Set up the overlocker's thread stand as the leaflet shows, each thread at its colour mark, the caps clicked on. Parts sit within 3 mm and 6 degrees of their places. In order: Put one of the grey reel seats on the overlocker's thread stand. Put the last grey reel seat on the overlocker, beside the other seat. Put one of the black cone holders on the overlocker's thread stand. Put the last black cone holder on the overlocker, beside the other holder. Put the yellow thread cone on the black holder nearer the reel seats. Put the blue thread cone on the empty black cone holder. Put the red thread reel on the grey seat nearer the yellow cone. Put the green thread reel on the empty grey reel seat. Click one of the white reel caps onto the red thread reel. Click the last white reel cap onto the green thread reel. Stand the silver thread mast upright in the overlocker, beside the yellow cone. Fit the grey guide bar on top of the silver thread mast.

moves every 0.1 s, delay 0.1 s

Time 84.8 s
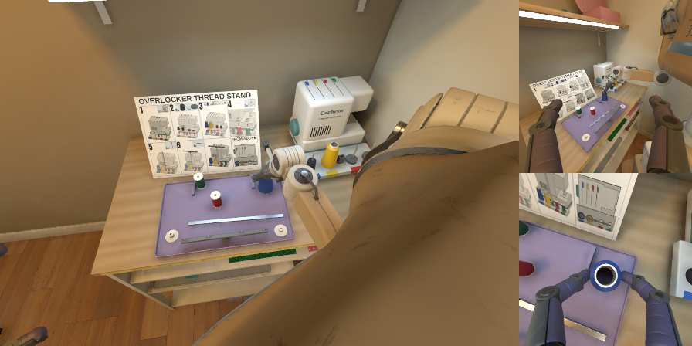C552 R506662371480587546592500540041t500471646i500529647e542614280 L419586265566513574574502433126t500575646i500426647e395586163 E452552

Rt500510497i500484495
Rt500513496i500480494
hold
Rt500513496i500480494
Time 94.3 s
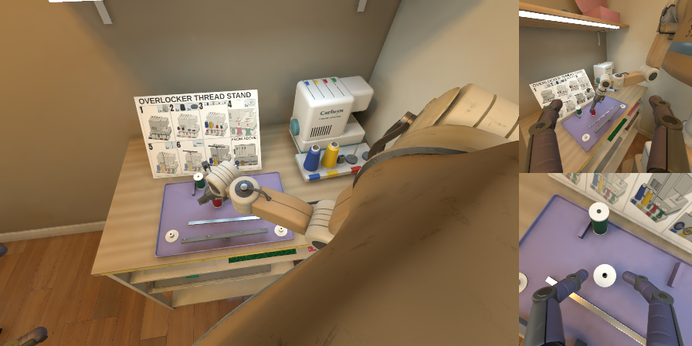C552 R463669355475589538583499557051t500466646i500533646e536612298 L419586265566513574575502433126t500575646i500426647e396586163 E452552

R501504499
hold
hold
R501499500t500505500i500495500
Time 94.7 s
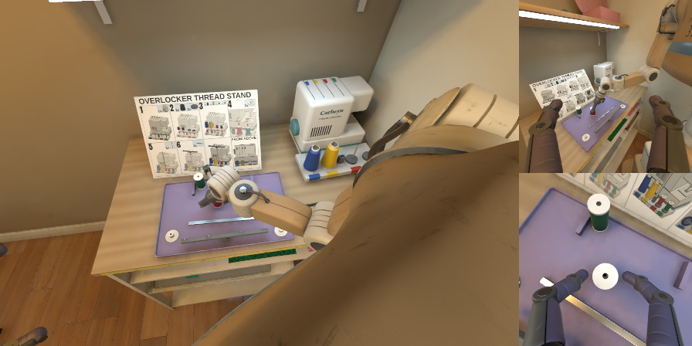C552 R463672355475589538582500557051t500466646i500533646e536612297 L419586265566513574574502433126t500575646i500426647e396586163 E452552

hold
Rt500505500i500495500
Rt500505500i500495500
Rt500505500i500495500
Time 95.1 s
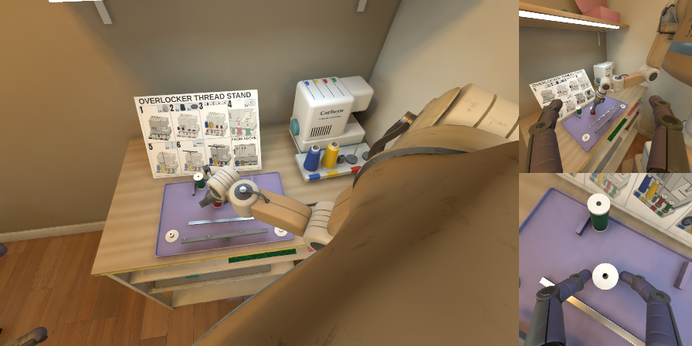C552 R463672355475589538582500557041t500471646i500528646e536612297 L419586265566513574574502433126t500575646i500426647e396586163 E452552

Rt500505500i500495500
Rt500505500i500495500
Rt500505500i500495500
Rt500502499i500497499
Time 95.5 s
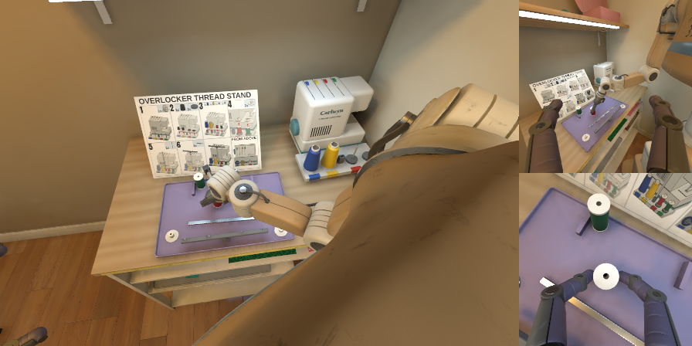C552 R463672355475589538582500557031t500477646i500524647e536612297 L419586265566513574574502433126t500575646i500426647e396586163 E452552

Rt500507497i500489496
Rt500512496i500482494
Rt500513495i500481493
Rt500513496
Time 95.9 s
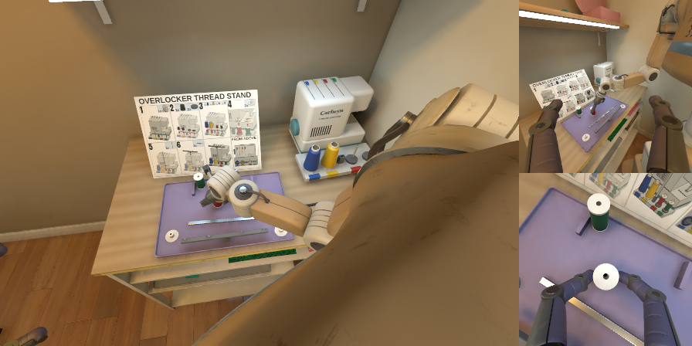C552 R463672355475589538582500557028t500478646i500522646e536612297 L419586265566513574574502433126t500575646i500426647e396586163 E452552

Ri500481494
hold
hold
R504489501
R509480504499502500500
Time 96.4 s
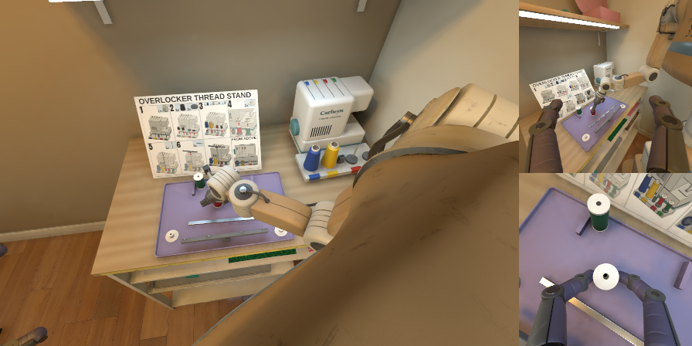C552 R463672355475589538582500557027t500478646i500522646e536612297 L419586265566513574574502433126t500575646i500426647e396586163 E452552

R521475510499504500500
R534476515500507500500
R541476519500508500500
R544477520500509500500
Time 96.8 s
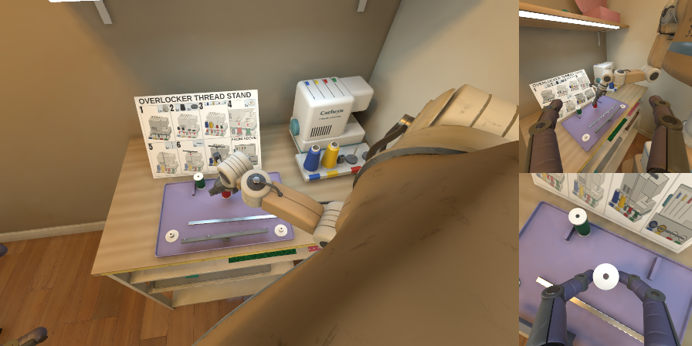C552 R474662359477589539586500550027t500478646i500522646e541612297 L419586265566513574574502433126t500575646i500426647e396586163 E452552

R545478520500510499500
R546478521500510499500
R547478521500510500500
R546479519500510500500
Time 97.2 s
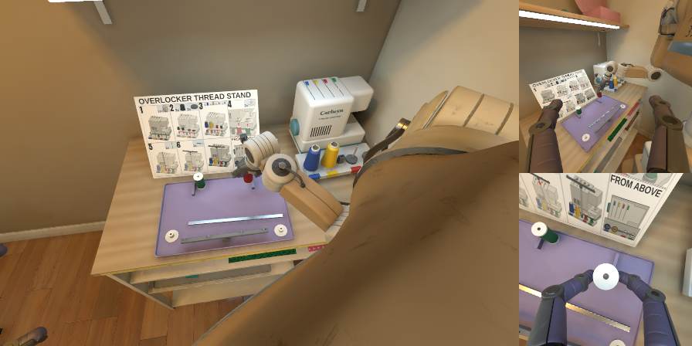C552 R493653368483589541592500538027t500478646i500522646e547613295 L419586265566513574574502433126t500575646i500426647e395586163 E452552

R547479519500510499500
R548480519500510499500
R547481518501510499500
R548481518501510499500
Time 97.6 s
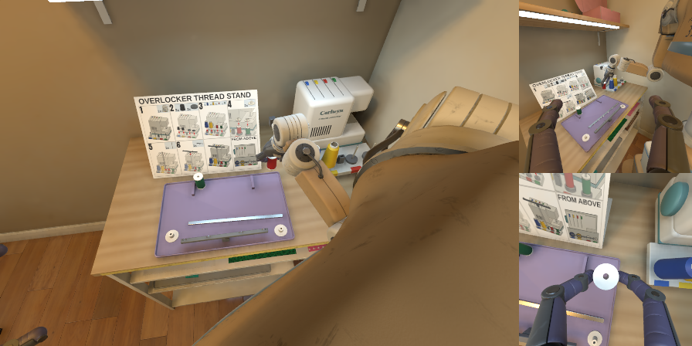C552 R513644376489589543597500524027t500478646i500522646e548613293 L419586265566513574574502433126t500575646i500426647e395586163 E452552

R549481517501510500500e496499506
R549483516501510500500
R550485516501509499500
R550486516500509499500
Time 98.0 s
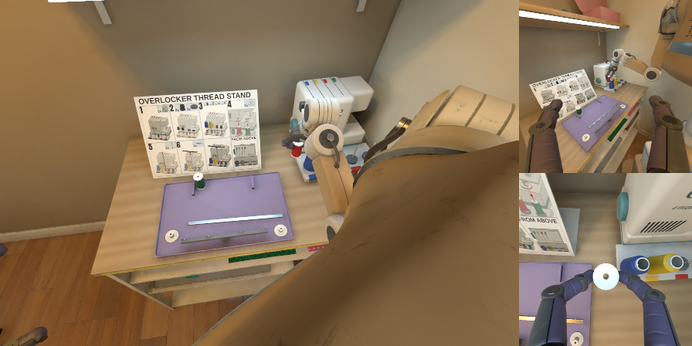C552 R534637384495589546599500510027t500478646i500522646e546613295 L419586265566513574574502433126t500575646i500426647e395586163 E452552

R550488517500509500500
R551490518500508499500
R551494519500507499500
R552498519500506499500
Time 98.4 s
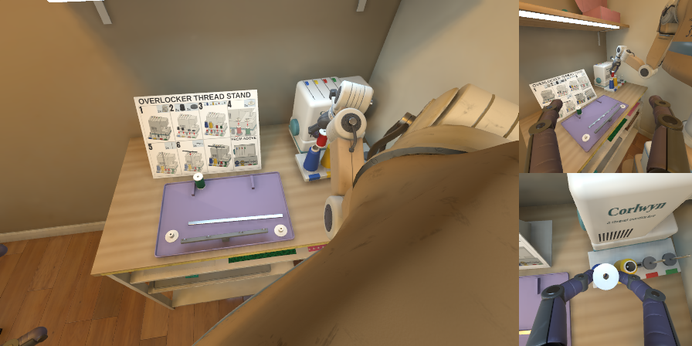C552 R555633391501589546600500499027t500478646i500522646e546611303 L419586265566513574575502433126t500575646i500426647e395586163 E452552

R550504518500505499500
R550510516499505499500
R549516513500504499500
R546520509501503499500
